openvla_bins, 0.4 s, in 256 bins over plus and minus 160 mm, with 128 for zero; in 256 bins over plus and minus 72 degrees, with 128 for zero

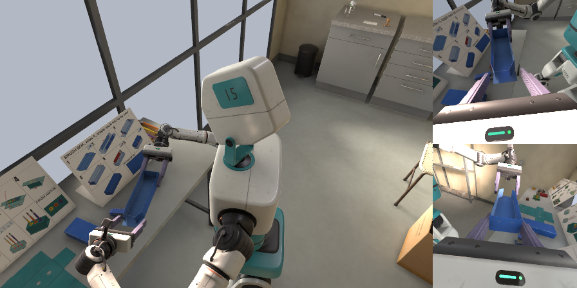R -283 162 1176, -17 85 -50, -99 -12 12, 72. L -314 286 1024, 13 -14 98, 99 11 -12, 89. Base. Camera 1919, 0 -73 -69

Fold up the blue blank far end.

128 128 128 128 128 128 123 128 127 129 127 128 128 97 128 128 128
